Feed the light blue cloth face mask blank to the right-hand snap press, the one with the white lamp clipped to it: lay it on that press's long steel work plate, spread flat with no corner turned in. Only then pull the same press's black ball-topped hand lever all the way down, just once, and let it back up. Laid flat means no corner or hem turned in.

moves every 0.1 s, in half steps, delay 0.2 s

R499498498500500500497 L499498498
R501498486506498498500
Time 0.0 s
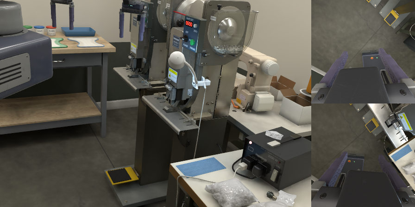C523 R481571594500600500594500466080e472509570 L401571623500600500594500466080e392509599

R504496468512498495492
R511494441520496493500 L500496497
R516488419529494491490
R519486407531492490500
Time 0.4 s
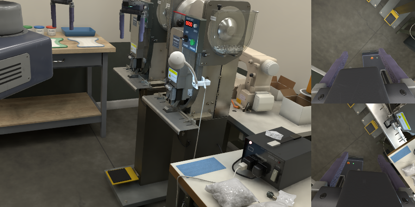C523 R482571586504599511595500468068e471509559 L401572623500600500594500466080e392509599

R520484405529492491494
R523484406525492492500
R524484404520492493495
R524486404515492496500
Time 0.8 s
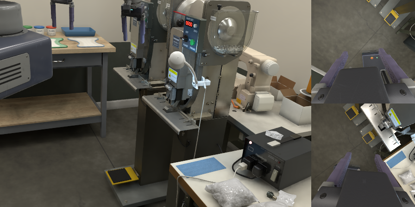C523 R486568568508595529596500473061e470509527 L401571623500600500594500466080e392509599

R525490401510492497495
R522492398507492499500
R519492398507494499495
R519494401504494499500
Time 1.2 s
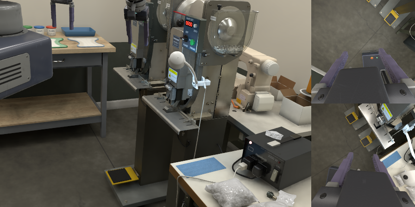C523 R491566547508592538598500479051e472509503 L401571623500600500594500466080e392509599

R525494401503494497493
R537496410503492497500
R552496415503488500495
R567498431500482500500
